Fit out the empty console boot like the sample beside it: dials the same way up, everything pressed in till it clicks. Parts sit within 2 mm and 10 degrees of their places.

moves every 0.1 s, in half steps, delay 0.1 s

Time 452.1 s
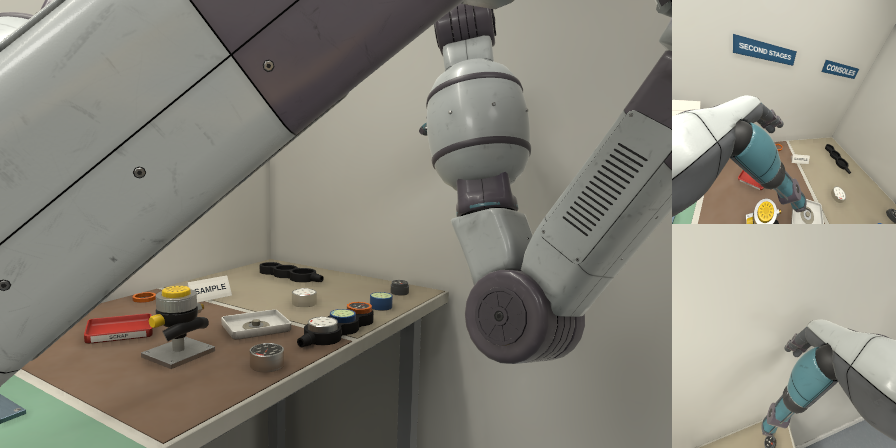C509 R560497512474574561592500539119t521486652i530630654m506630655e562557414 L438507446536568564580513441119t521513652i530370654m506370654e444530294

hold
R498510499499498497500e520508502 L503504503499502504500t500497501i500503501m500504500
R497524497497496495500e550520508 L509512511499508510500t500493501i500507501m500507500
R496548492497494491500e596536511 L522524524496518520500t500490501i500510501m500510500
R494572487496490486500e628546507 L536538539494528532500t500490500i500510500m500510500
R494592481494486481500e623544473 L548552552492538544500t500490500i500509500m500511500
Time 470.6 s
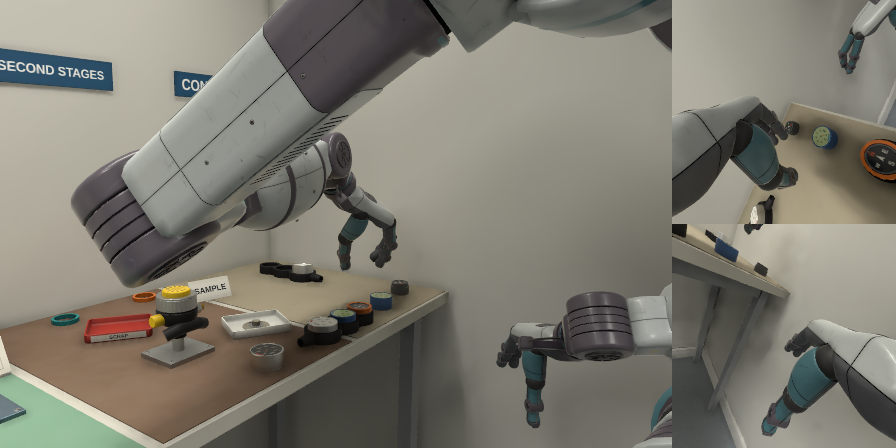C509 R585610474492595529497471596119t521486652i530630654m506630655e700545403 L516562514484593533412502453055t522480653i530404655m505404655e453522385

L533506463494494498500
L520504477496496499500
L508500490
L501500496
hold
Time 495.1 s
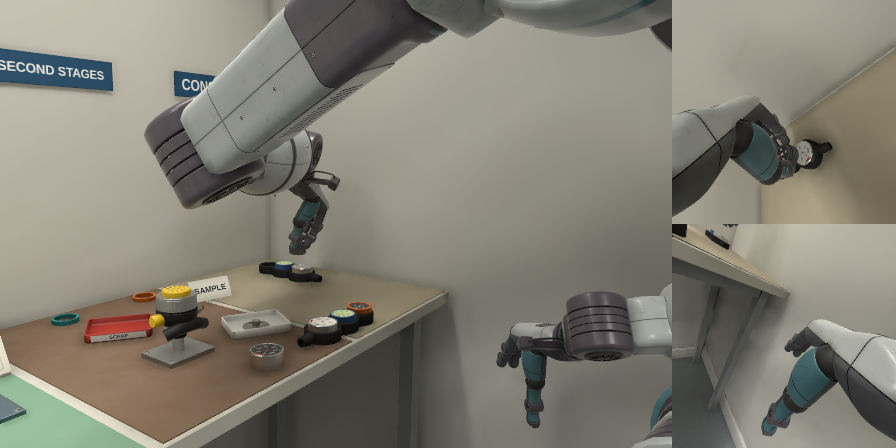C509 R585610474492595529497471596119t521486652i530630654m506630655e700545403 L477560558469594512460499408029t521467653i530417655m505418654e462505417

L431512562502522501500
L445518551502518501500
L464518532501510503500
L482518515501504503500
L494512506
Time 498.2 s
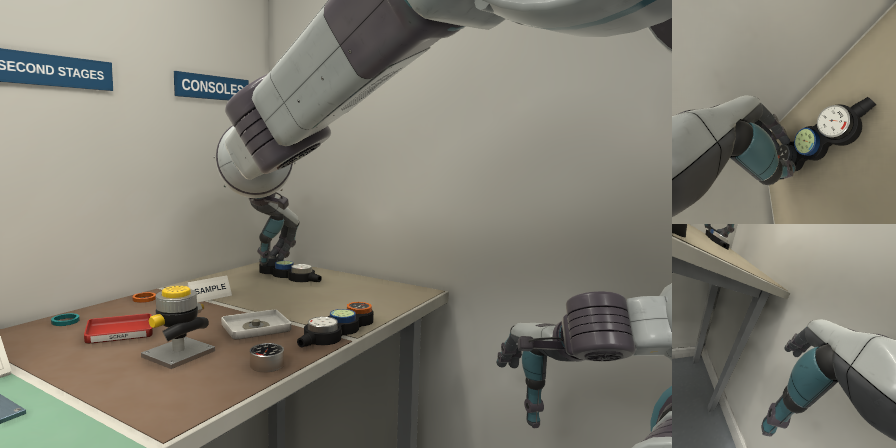C509 R585610474492595529497471596119t521486652i530630654m506630655e700545403 L461573573473595516445498417029t521467653i530417655m505418654e481496438

Lt500501500i500499500m500499500
hold
Lt500501500i500499500m500499500
Li500499500m500498500
Lt500505500i500495500m500495500
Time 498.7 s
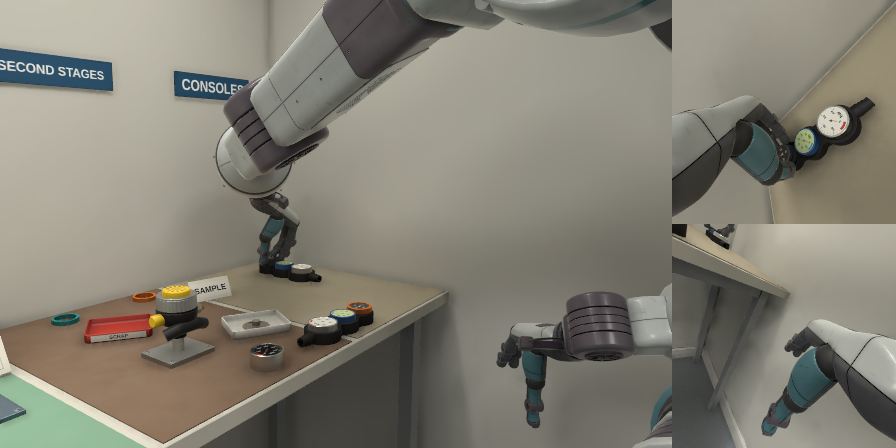C509 R585610474492595529497471596119t521486652i530630654m506630655e700545403 L461573573473595516445498417033t521469653i530414655m505417654e481496438

L499498502t500506500i500493500m500493500
L500490500i500496499
L500480500t500502500
L492472493m501499500
L483470488501500498500
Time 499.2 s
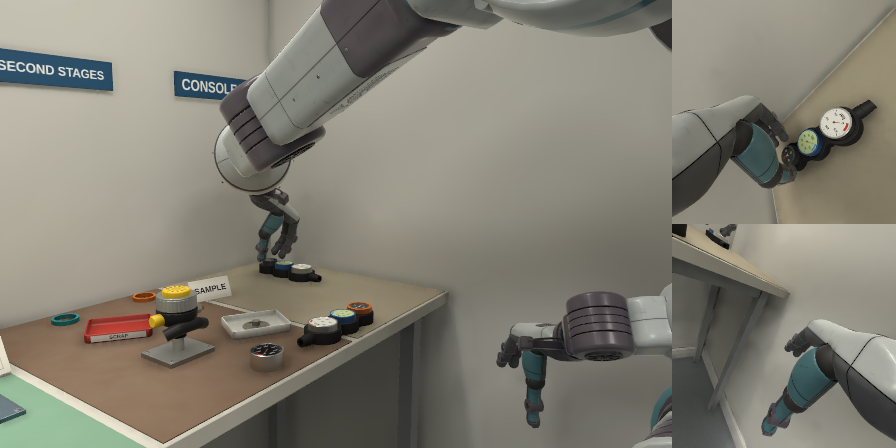C509 R585610474492595529497471596119t521486652i530630654m506630655e700545403 L461570573473595516444498417045t521475653i530409654m505410654e480495437

L468486477
L461506472503500497500
L471524480
L488530492
L501530503
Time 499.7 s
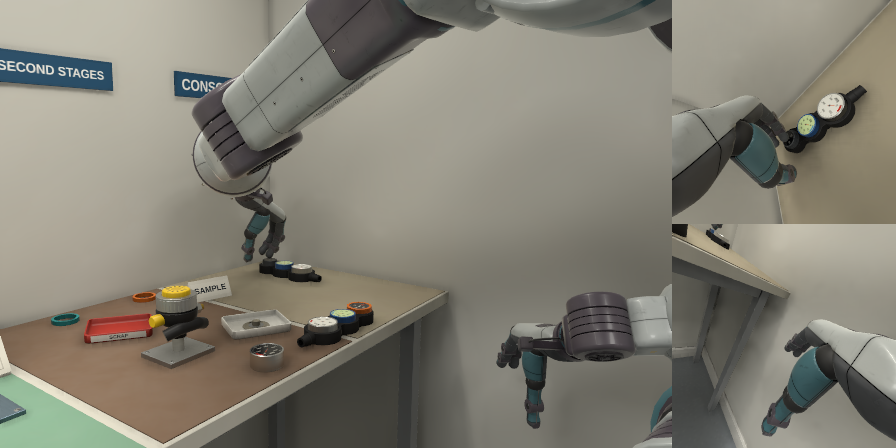C509 R585610474492595529496471596119t521486652i530630654m506630655e700545403 L453570568474595517445500417045t521475653i530409654m506409654e472497431

L502538501
L499544497
L495548496i501495502
L495548496i502494503
Li502493503
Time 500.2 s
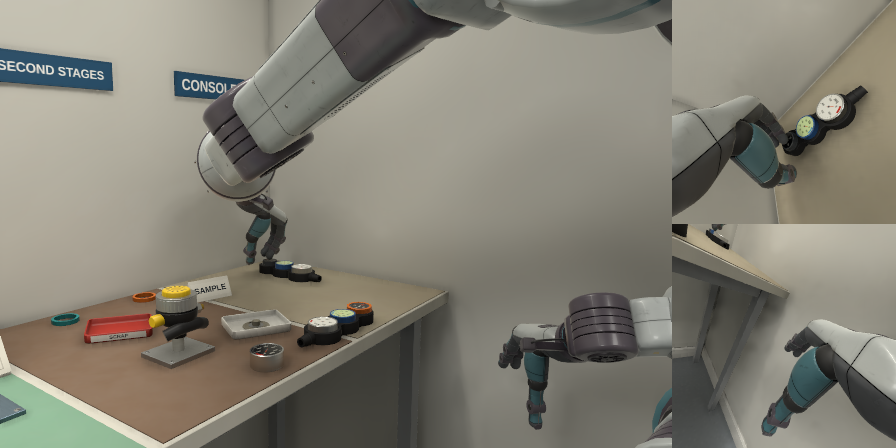C509 R585611473492595529497471596119t521486652i530630654m506630655e700545403 L455571569476595520445504417043t521475653i528414652m506409654e475499432

L492548497i503491503
Li503490503
Li503489504
L492546497i504488504
L492536497i504487504
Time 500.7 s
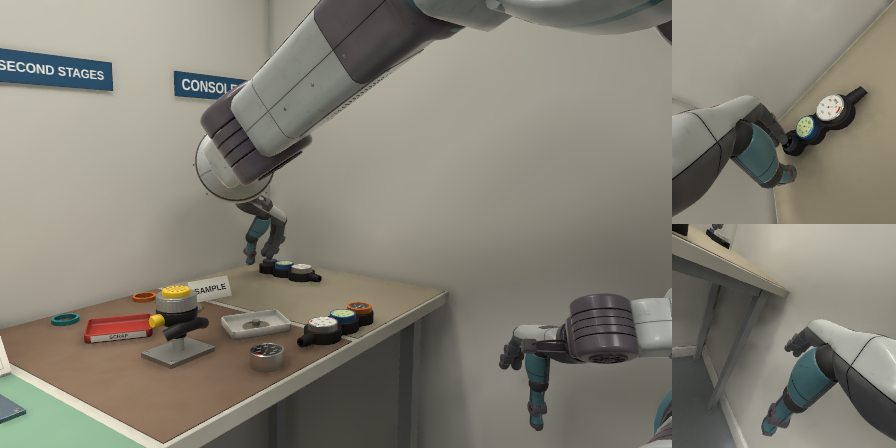C509 R586611472492595529496471596119t521486652i530630654m506630655e700545402 L455571568477595521445505417043t521475653i527414653m506409654e474500431

L494524500i505486503
L495500503i505487503
L499474504i506488502e486470504
L501448504i505489501
L501430504i501500499
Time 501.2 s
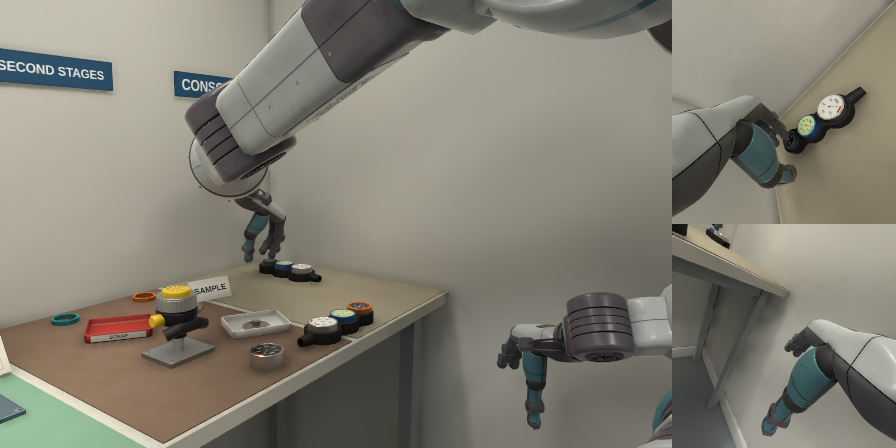C509 R585611474492595529497471596119t521486652i530630654m506630655e700545402 L454568568475595518445501417049t521475653i533401657m506409654e470499429

L503446497i497508498
L504478495i496508498
L498496499i497506499
L497504501
Li500501500
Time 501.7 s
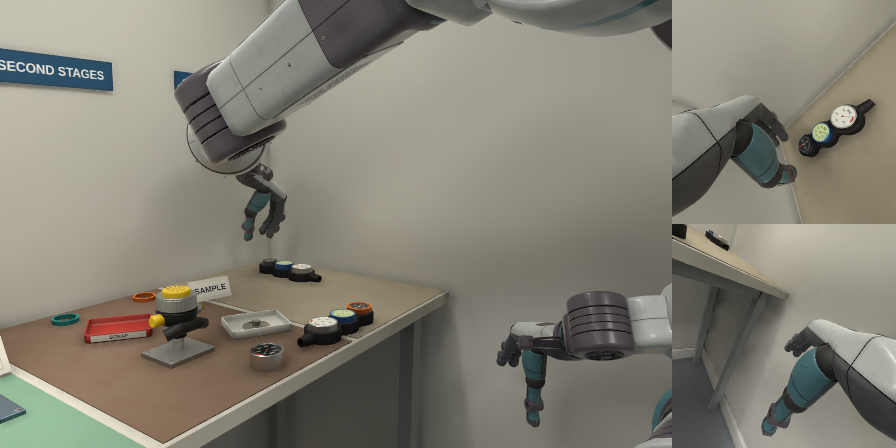C509 R585610474492595529497470595119t521486652i530630654m506630655e700545403 L454557568474595517445500417045t521475653i530409655m506409654e467493429

hold
hold
hold
hold
L501512498
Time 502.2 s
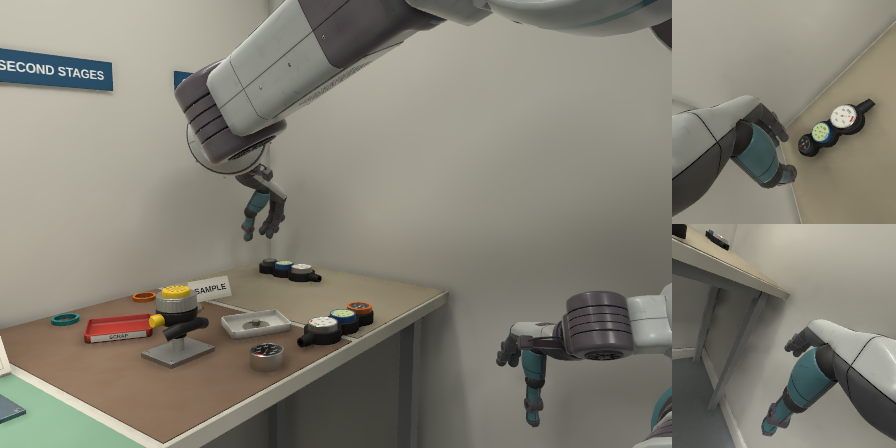C509 R585610474492595529497470595119t521486652i530630654m506630655e700545403 L454557568474595517445500417045t521475653i530409655m506409654e467493429

hold
hold
hold
hold
hold
Lt500503501i499496501m500503499
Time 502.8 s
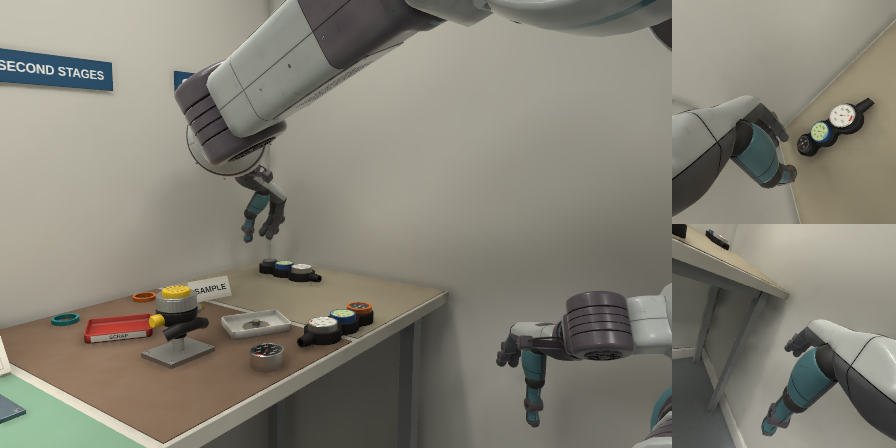C509 R585610474492595529497470595119t521486652i530630654m506630655e700545403 L454558568474595517445500417045t521475653i530409655m506409654e467493429

Lt500513502i498484502m500518488
Lt500526501i495474501m501530468
Lt500532498i493473498m502528454
Lt500525497i494478496m502516460
Lm501503477
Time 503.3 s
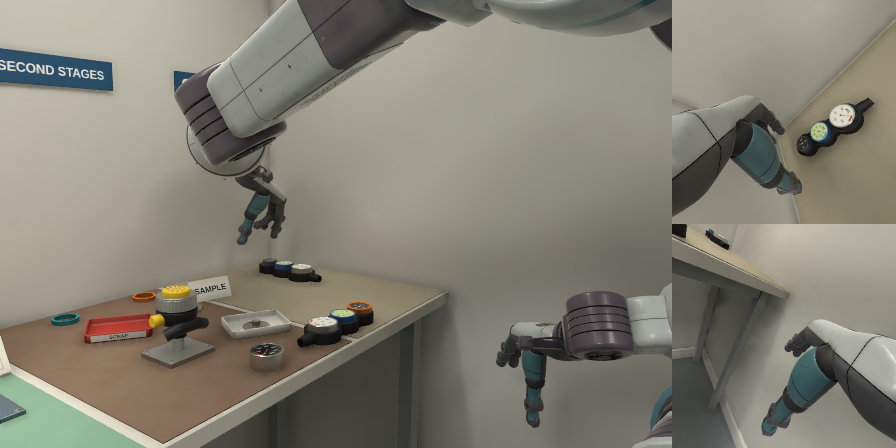C509 R585610474492595529497471596119t521486652i530630654m506630655e700545403 L454558568474595517445500417068t521500655i525383656m507440621e467493429

Lm500503490
Lm500501493
Lt500495501i500501500
L494504492t500491501i500504501
L485506482t500489501i500507502
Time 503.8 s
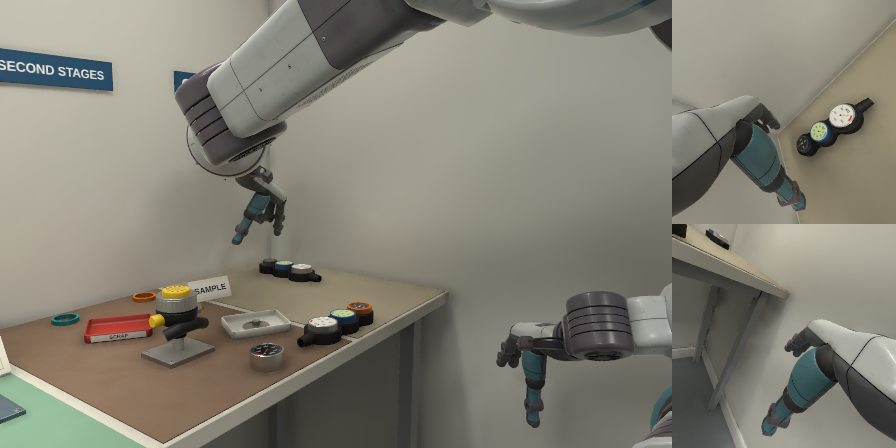C509 R585610474492595529497471596119t521486652i530630654m506630655e700545403 L454558568474595517445500417083t521512652i521371653m508446594e467493429

L466508468t500490500i500509501
L452508453502502501500t500490500i500510501
L437512437t500490500i500510500e447514438
L430516431501502503500t501490500i500510500e446512434
L426512429t501490495i500510500e451512433
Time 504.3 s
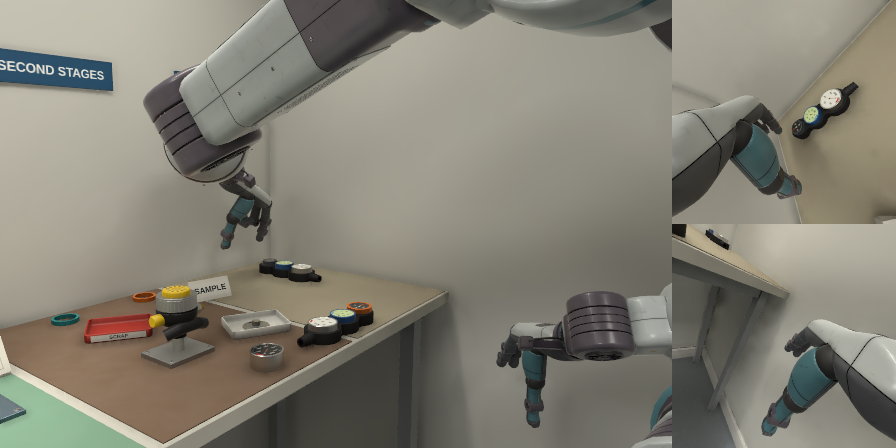C509 R585610474492595529497471596119t521486652i530630654m506630655e700545403 L444560558473595518444500417059t521495653i522385655m508445593e458496418

L429514428500502500500t502489487i500510495e455514432
L429516428500502500500t501491486i501510489e459512434
L426514429502502501500i501505492e464510436
L426510429501502503500i501504492e468508437
L429512428t499500499i501503494e471508440
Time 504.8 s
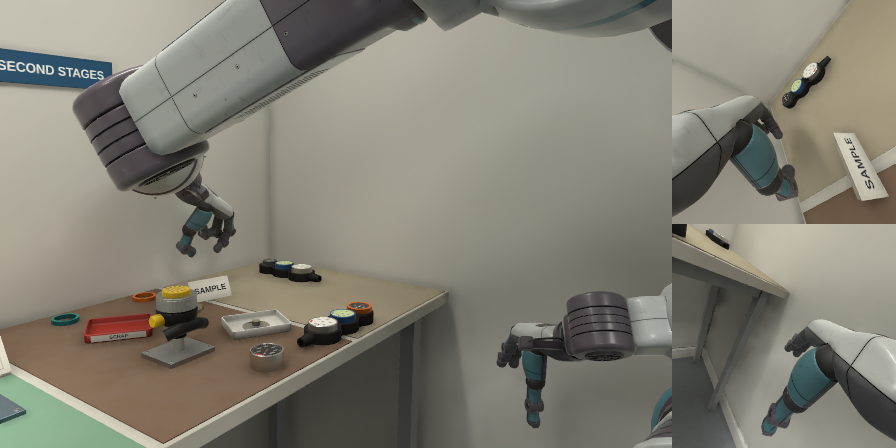C509 R585610474492595529497471596119t521486652i530630654m506630655e700545403 L425563539472594520443500418035t523479639i523402646m508445593e446499400

L429516428499502502500e473508443
L428512432502502501500t500501500e476504444
L436510439502502501500
L447512449t501500500
L463508465499500502500
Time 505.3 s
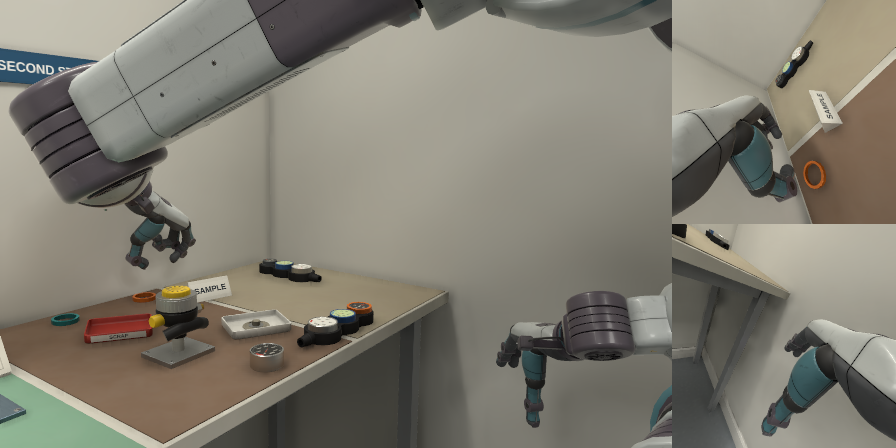C509 R585610474492595529497471596119t521486652i530630654m506630655e700545403 L406566520471593522441500419034t523479638i524405640m508445593e440501385

L478506478499500502500
L489502490
hold
L500500500
hold
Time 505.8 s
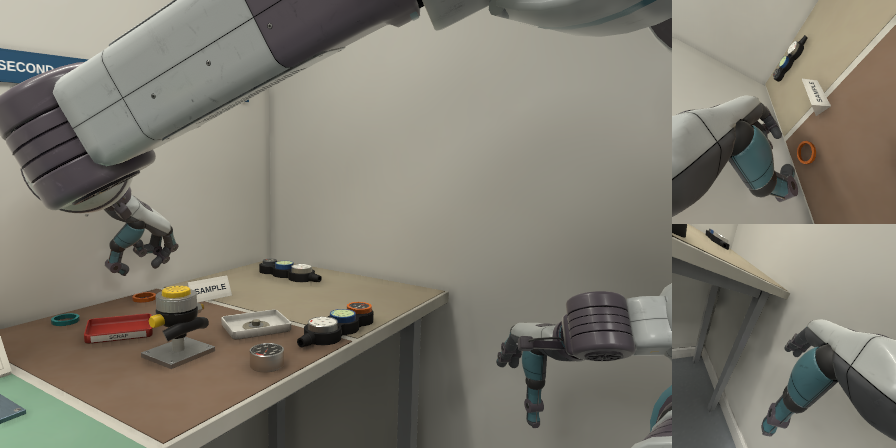C509 R585610474492595529497471596119t521486652i530630654m506630655e700545403 L400567514470593522441500419033t523479638i524405640m508445593e439501381

hold
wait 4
L499498502
L499496502
L499496502
hold
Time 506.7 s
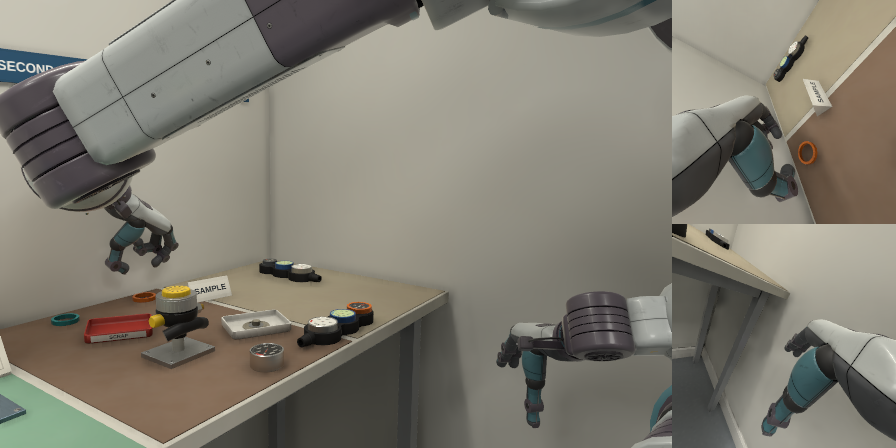C509 R585610474492595529497471596119t521486652i530630654m506630655e700545403 L400566515470593522441500419033t523479638i524405640m508445593e439501381

hold
L503514503
L506528506
L507548504
L501554503502500501500
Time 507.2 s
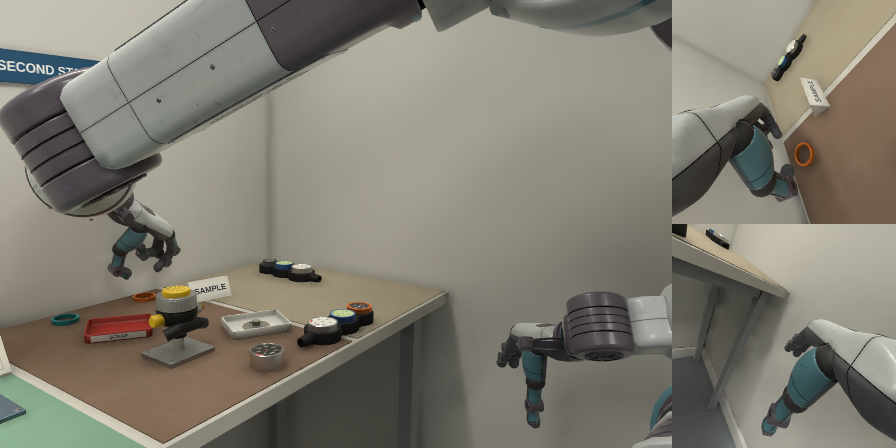C509 R585610474492595529497471596119t521486652i530630654m506630655e700545403 L401571516470593521441500419033t523479638i524405640m508445593e440502382

L499550502
L500538500
L500526500e504504506
L500520500
L500512500
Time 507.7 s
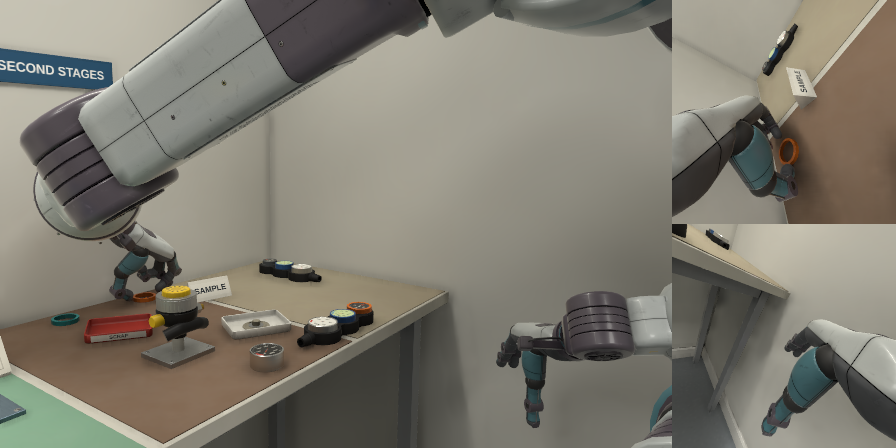C509 R585610474492595529497471596119t521486652i530630654m506630655e700545403 L401581516470593522441500419033t523479638i524405640m508445593e443507385

hold
hold
Lt501497495i501503495
Lt501493496i501507496
Lt500490496i501509497
Lt500490499
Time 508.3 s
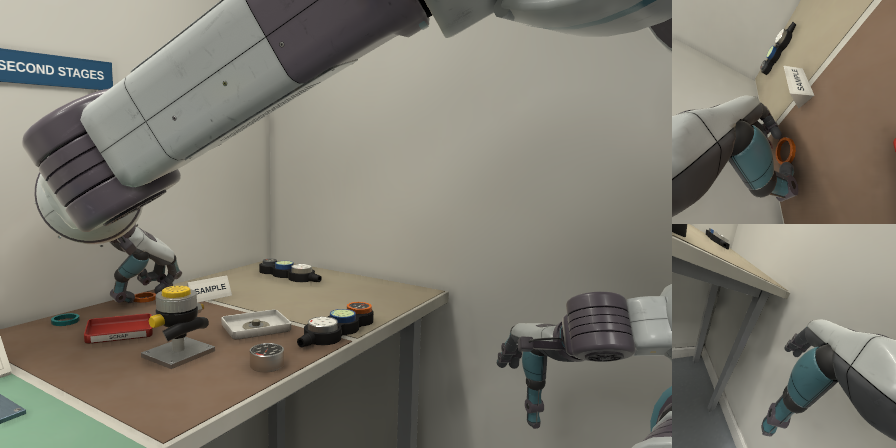C509 R585611474492595529497471596119t521486652i530630654m506630655e700545403 L401582516470593522441500419028t524476634i524409636m508445593e443507385

Lt500500501i500501499
Lt500504502i500502499m500500498
Lt500503501i500503499m500501496
L500502500t501500499i501505499
Lt501496497i501505499m500500496
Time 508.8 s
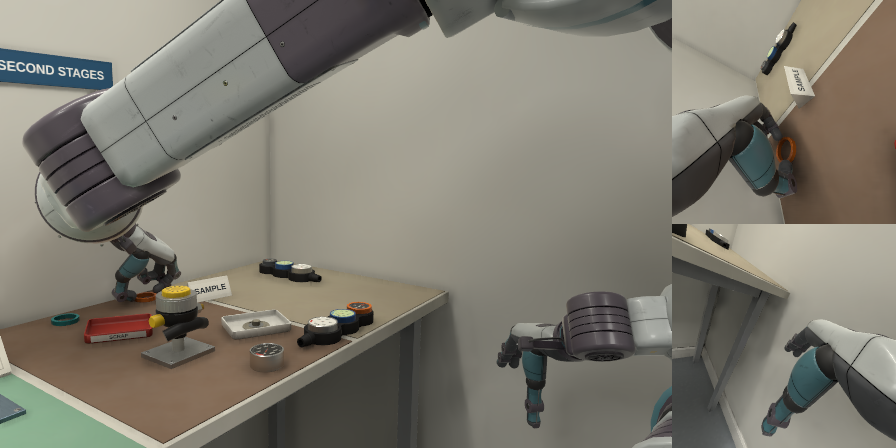C509 R585610474492595529497471596119t521486652i530630654m506630655e700545403 L401582516470593522441500419024t523474635i525414635m508446591e443507385

Lm501500496
Lm501500496
Lm500500496
Lm500500496
L499496502
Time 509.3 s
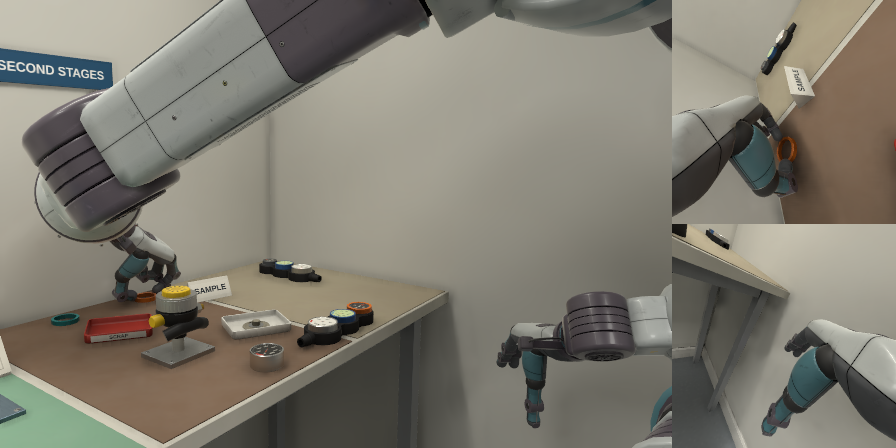C509 R585610474492595529497471596119t521486652i530630654m506630655e700545403 L401582516470593522441500419022t524472634i525414635m509446585e443507385

L503484503m500499498
L512464515
L528446530500498500500
L546442547500496500500
L562450561
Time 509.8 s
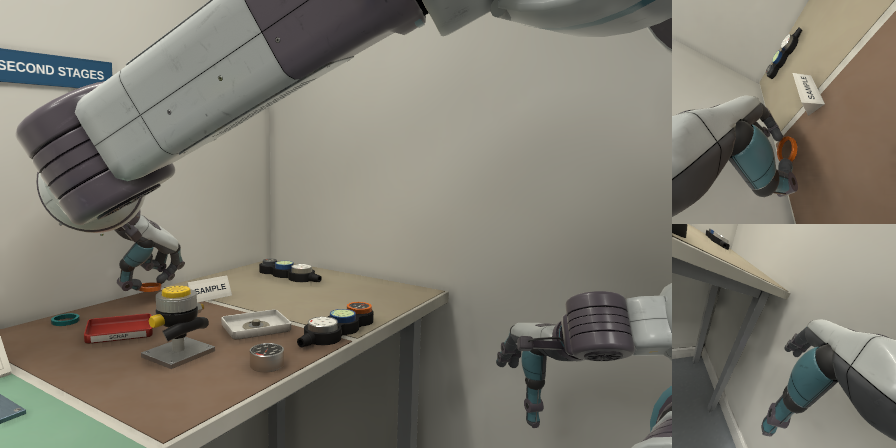C509 R585610474492595529497471596119t521486652i530630654m506630655e700545403 L404575519470593522441500419022t525472634i525414635m509445581e442505385

L569460571500496500500e511480548
L572468576500496500500e516480554
L572476574500496500500
L575482573500496500500
L574482575500494500500
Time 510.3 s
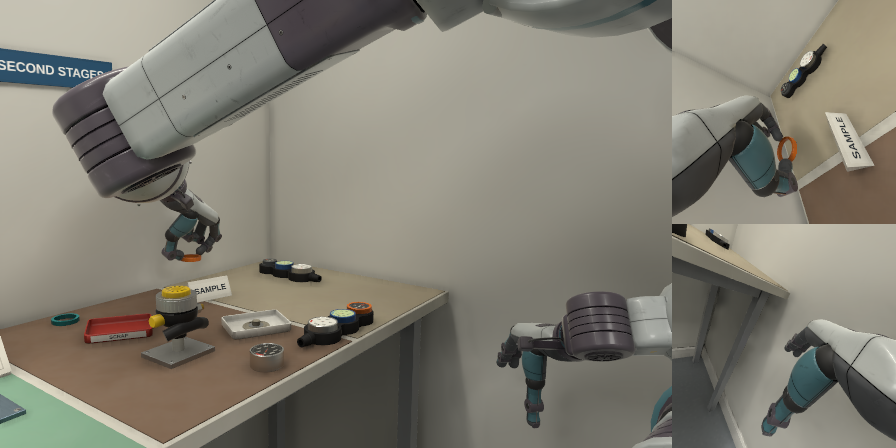C509 R585611474492595529497471596119t521486652i530630654m506630655e700545403 L422565537469593521444500417022t525472634i525414635m509445581e446500398

L574486577500494500500
L575496578501496503500
L575500578501496503500e553488570
L575504578502496501500e558486572
L574508575502494501500
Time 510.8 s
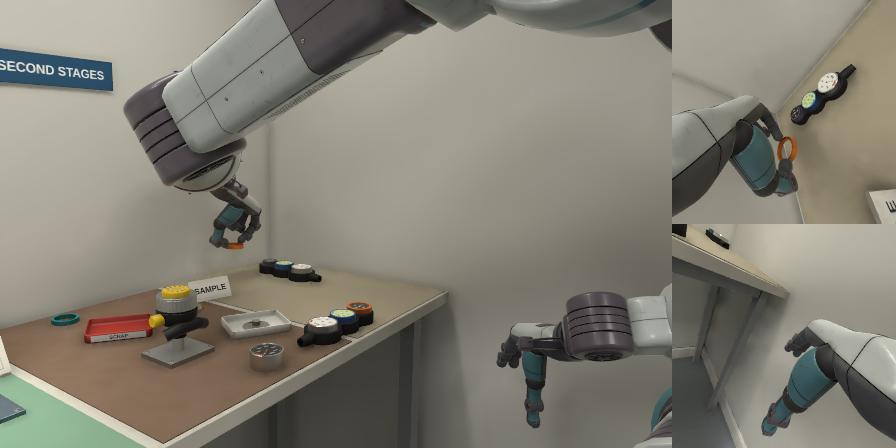C509 R585610474492595529497471596119t521486652i530630654m506630655e700545403 L441563558468593519448500414022t525472634i525414635m509445581e457498416

L568520567
L556526559499496502500
L537528540
L521528520
L506520506502500501500
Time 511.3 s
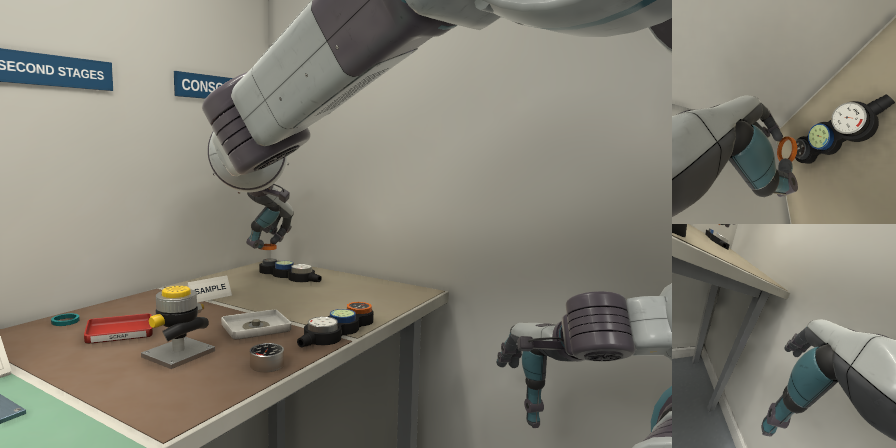C509 R585610474492595529497471596119t521486652i530630654m506630655e700545403 L457567575467593518452499412022t525472634i525414635m509445581e476496434

L500510500
hold
L500500500
hold
hold
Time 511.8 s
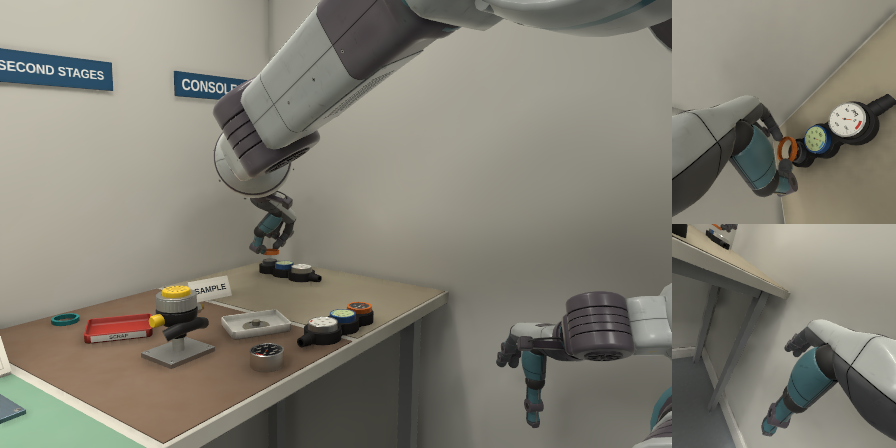C509 R585610474492595529497471596119t521486652i530630654m506630655e700545403 L458570575467593518452500412022t525472634i525414635m509445581e478497435

hold
hold
L498506499503500497500
L498512499504498495500
L499518497502498494500
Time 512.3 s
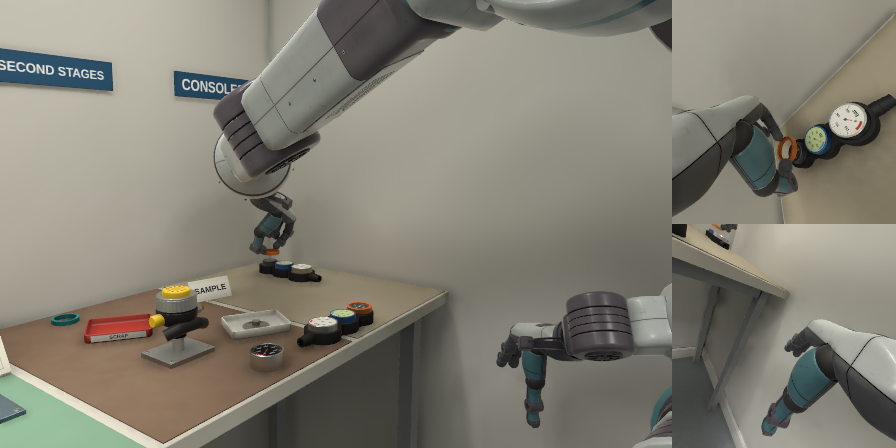C509 R585610474492595529497471596119t521486652i530630654m506630655e700545403 L458571575468593519452502412022t525472634i525414635m509445581e478497435

L500516500
L499516502
L501514503
L499510502
L497510501
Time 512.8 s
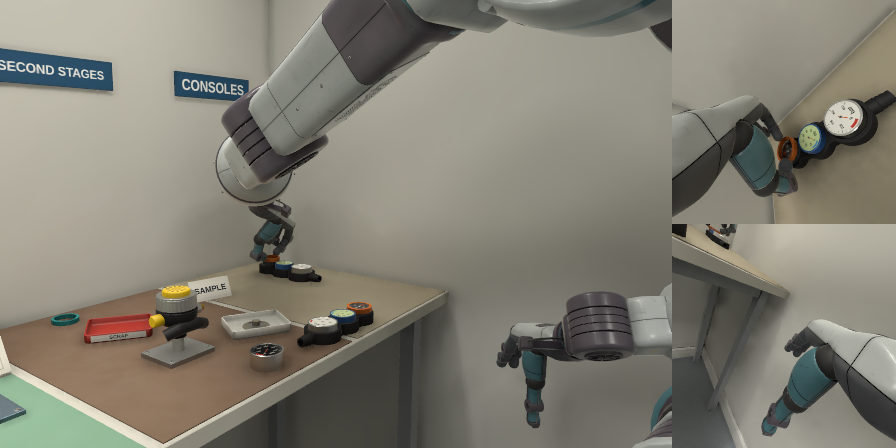C509 R585610474492595529497471596119t521486652i530630654m506630655e700545403 L458575576470593520452503412022t525472634i525414635m509445581e480499436

hold
L499504502
hold
hold
hold
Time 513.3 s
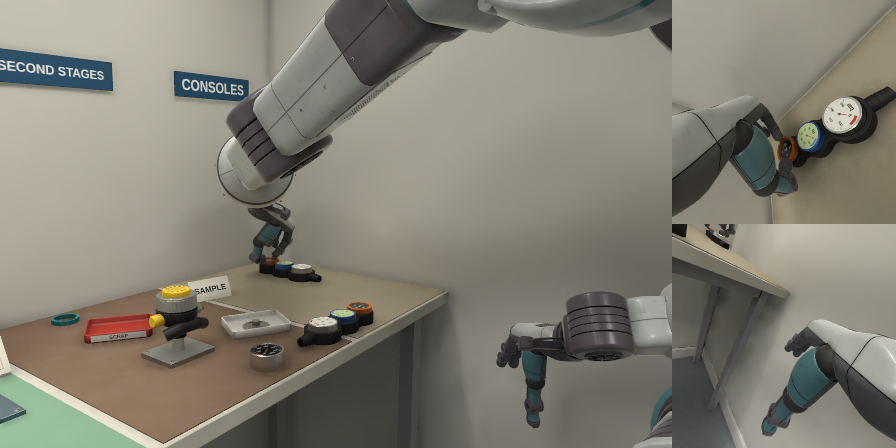C509 R585610474492595529497471596119t521486652i530630654m506630655e700545403 L457576576470593520452503412022t525472634i525414635m509445581e482499437

hold
hold
L500506500t499494498i501510496m500500501
L500514500t500488497i503515494e505496504
L502522501t500484495i503519492m500500499e508496507
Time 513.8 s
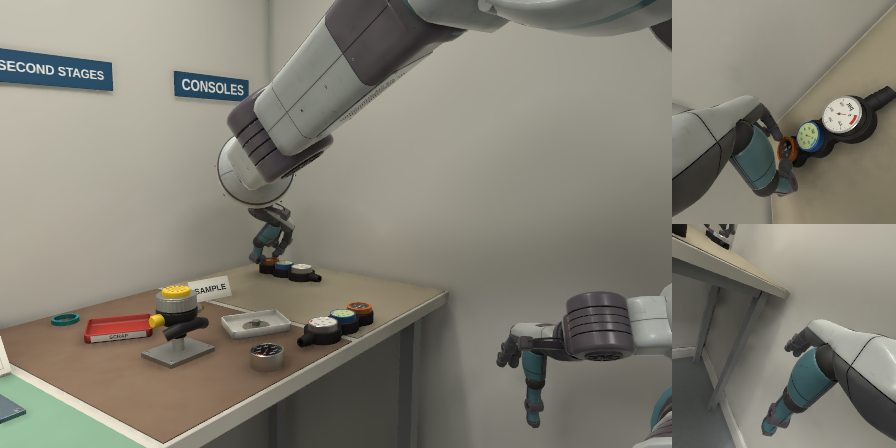C509 R585610474492595529497471596119t521486652i530630654m506630655e700545403 L457576576470593520452503412022t524472634i525414635m509445582e482499437

L500530500500500500500m500500498e514500509
L498536499t502483494i503518493m500499497e516504509
L497540501e516506509
Le513508506
hold
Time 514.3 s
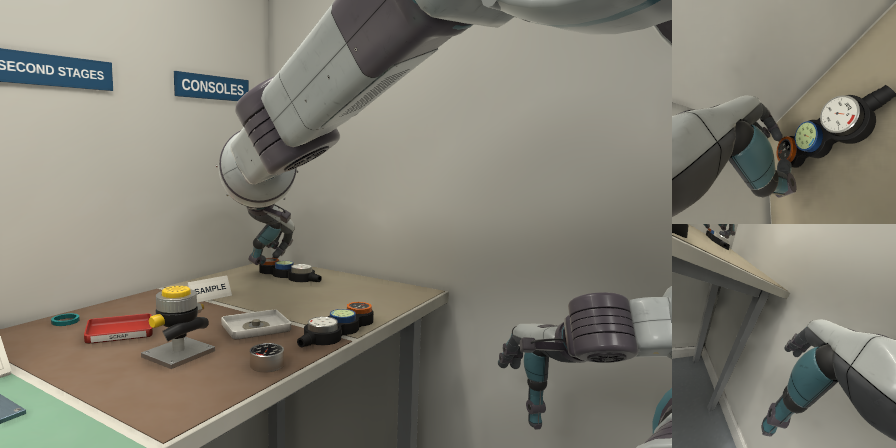C509 R585611473492595529496471596119t521486652i530630654m506630655e700545403 L457577576470593521453505412023t523472633i525413634m509444579e484497439

L499528502
L499516502
L499508502
L499500502
hold
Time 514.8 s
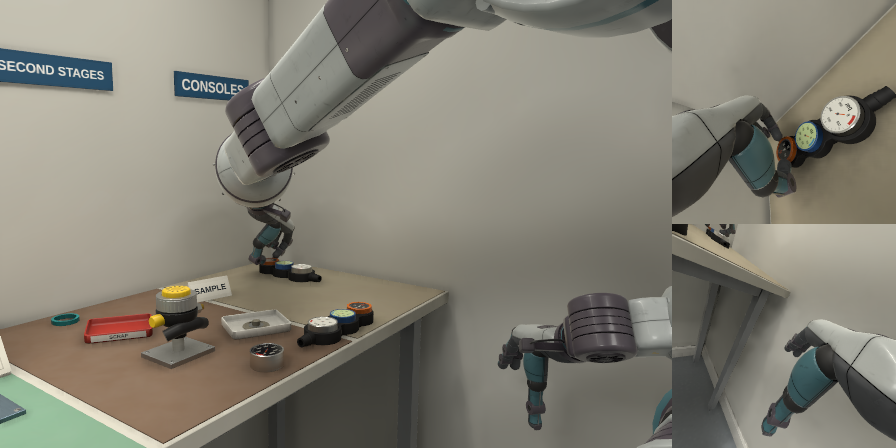C509 R585611473492595529496471596119t521486652i530630654m506630655e700545402 L457577576470593520453504412023t523472633i525414634m509444579e481497438

L499500502
hold
hold
hold
hold
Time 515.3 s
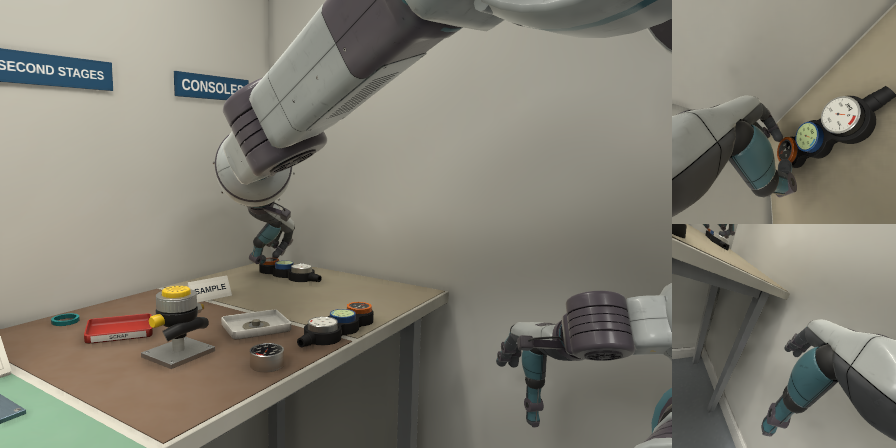C509 R585610474492595529497470595119t521486652i530630654m506630655e700545403 L457576576470593520452503412022t523472634i525415635m509444579e480497437

hold
Lt501487495i502514495
L503502499t500495499i501505499
Lt500501500i500499500
hold
L501504498t500502500
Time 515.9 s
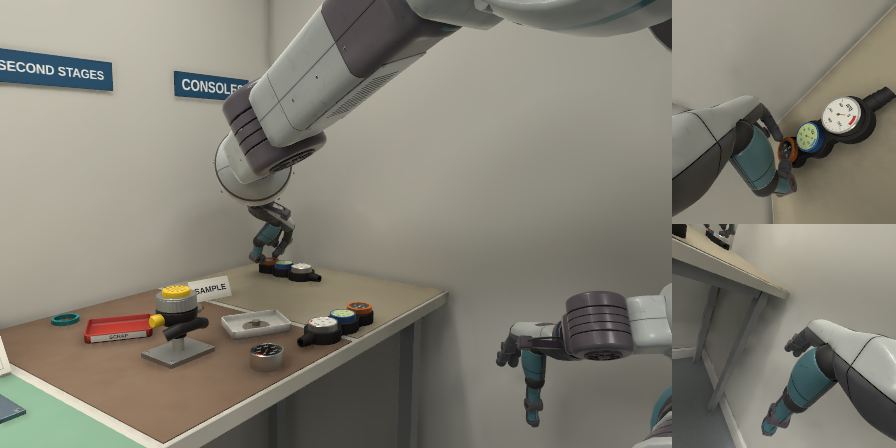C509 R585610474492595529497471595119t521486652i530630654m506630655e700545403 L457576576470593520452504412023t523472634i525415636m509444579e480497437

Lt500503500i499496500m500501503
Lt500505502i499493500m500502508
L500502500t499507508i498491506m500502509
L500494500t497509513i498493510m500500509
L500482500t498508514i497490516
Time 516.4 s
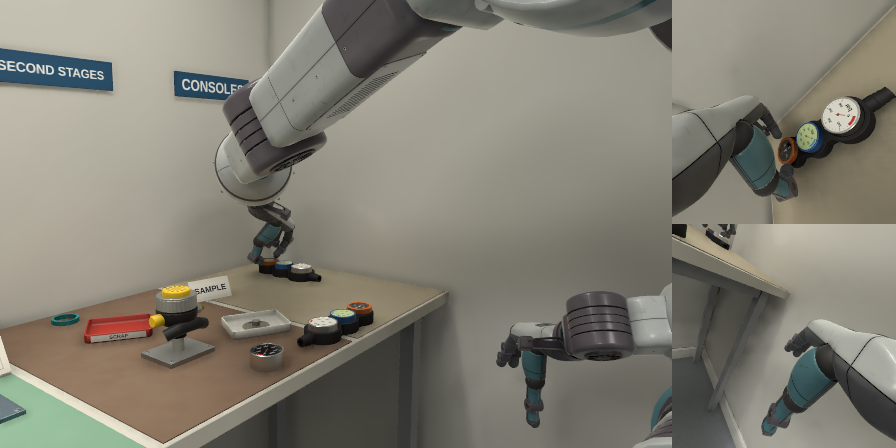C509 R585610474492595529497471596119t521486652i530630654m506630655e700545403 L457576576470593520452504412034t523480640i523405640m509446588e480497437

L501470498t502506510i499495512m500499504
L502464494t502502505i500496506m500500502
L507470479498502499500i500499502
L511482459497502497500t499500501
L520494439495500496500t500502500e430502439
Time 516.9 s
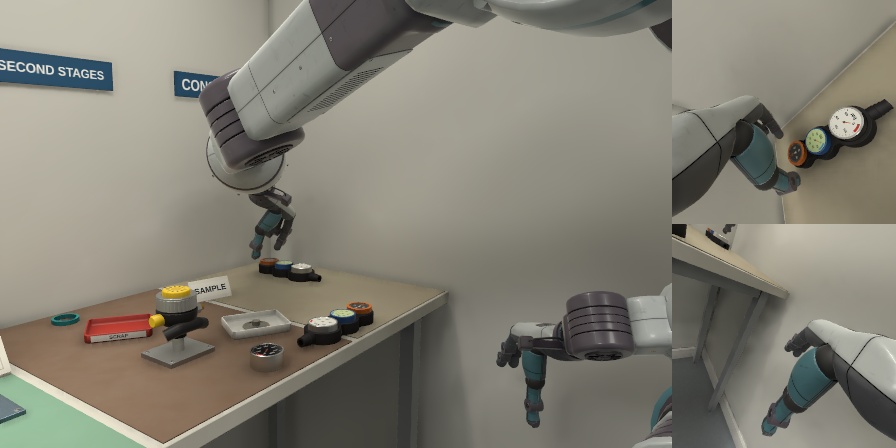C509 R585610474492595529497471596119t521486652i530630654m506630655e700545403 L458568573470593520452503412045t523487653i522396654m509446593e473495433

L522500427493500496500t499502500e429502434
L523506432493500496500t499501500
L519516443494500494500
L513522468
L504528489
